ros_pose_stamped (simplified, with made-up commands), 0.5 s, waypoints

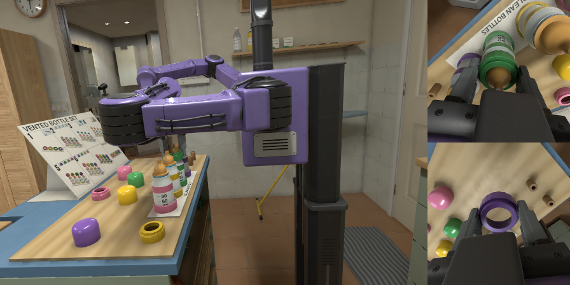R 499 -240 186, 0 0 -100, -64 -77 0, 56. L 357 1 123, 0 0 -100, 74 68 1, 57. Base. Camera 137 784 344, 10 -97 -23, -99 -8 -8
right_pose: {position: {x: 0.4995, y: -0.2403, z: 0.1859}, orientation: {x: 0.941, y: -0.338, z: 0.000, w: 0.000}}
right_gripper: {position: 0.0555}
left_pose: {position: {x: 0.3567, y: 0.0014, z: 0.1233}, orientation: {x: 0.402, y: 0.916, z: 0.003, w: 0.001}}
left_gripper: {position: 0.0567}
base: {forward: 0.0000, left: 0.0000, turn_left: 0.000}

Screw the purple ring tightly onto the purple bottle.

right_pose: {position: {x: 0.4999, y: -0.2403, z: 0.1859}, orientation: {x: 0.941, y: -0.338, z: 0.000, w: -0.001}}
right_gripper: {position: 0.0457}
left_pose: {position: {x: 0.3574, y: 0.0021, z: 0.1202}, orientation: {x: 0.402, y: 0.915, z: -0.001, w: 0.000}}
left_gripper: {position: 0.0683}
base: {forward: -0.0001, left: 0.0000, turn_left: 0.000}
